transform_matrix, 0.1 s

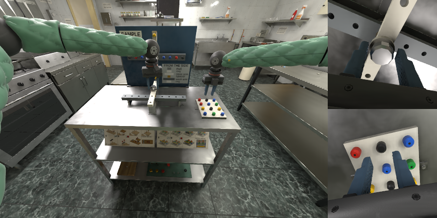R 787 -293 75, 0 0 -100, -3 -100 0, 32. L 772 70 127, 0 0 -100, -15 99 0, 43. Camera 150 -1 430, 80 1 -61, 1 -100 0
right matrix: 1.000 -0.026 -0.003 0.787 -0.026 -1.000 -0.002 -0.293 -0.003 0.002 -1.000 0.075; gripper: 0.032
left matrix: -0.989 -0.149 0.001 0.772 -0.149 0.989 0.002 0.070 -0.001 0.002 -1.000 0.127; gripper: 0.043

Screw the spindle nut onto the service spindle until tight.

right matrix: 1.000 -0.026 -0.003 0.787 -0.026 -1.000 -0.001 -0.292 -0.003 0.001 -1.000 0.075
left matrix: -0.824 -0.566 -0.002 0.772 -0.566 0.824 0.003 0.070 0.000 0.004 -1.000 0.127
